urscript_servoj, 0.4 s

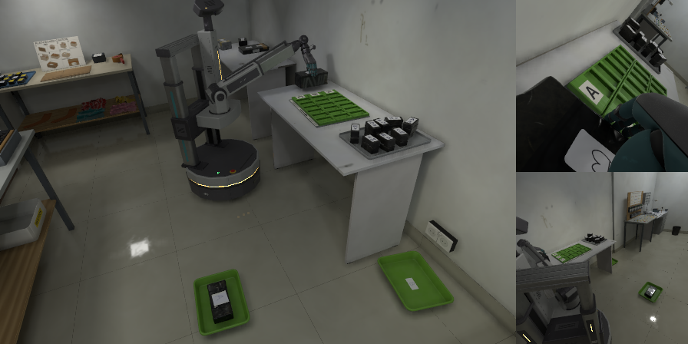R joints -45 110 253 -39 -106 78, 626 418 841, 0 0 -100, 70 -72 0, 93, tips 17 -15 120, 21 108 117, 4 107 122, -13 108 118, -28 97 101. Torso joints 293. Base. Camera 1234 -1846 1587, -37 74 -57, 92 40 -8
servoj([-0.7826, 1.9183, 0.253, -0.6773, -1.8530, 1.3634])
rq_move(0)
set_thumb([0.017, -0.015, 0.120])
set_index([0.021, 0.108, 0.117])
set_middle([0.004, 0.107, 0.122])
set_ring([-0.013, 0.108, 0.118])
set_little([-0.028, 0.097, 0.101])
set_torso([0.293])
set_base([0.000, 0.000, 0.0000])

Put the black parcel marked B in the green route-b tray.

servoj([-0.6633, 2.0086, 0.201, -0.6297, -1.7772, 1.1107])
rq_move(2)
set_thumb([0.013, 0.002, 0.122])
set_index([0.021, 0.093, 0.122])
set_middle([0.004, 0.098, 0.123])
set_ring([-0.012, 0.105, 0.119])
set_base([0.000, 0.000, 0.0002])
